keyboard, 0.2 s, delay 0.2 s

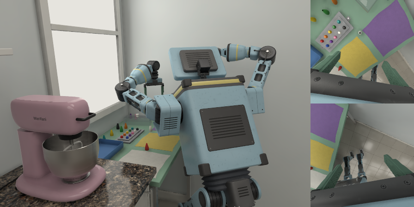R 406 253 1550, 0 100 0, 96 0 26, 110. L -18 326 1570, 0 100 0, 97 0 26, 110. Base. Camera 609, -1 24 97, 100 3 0

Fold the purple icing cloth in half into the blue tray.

B 1 3 -1.5
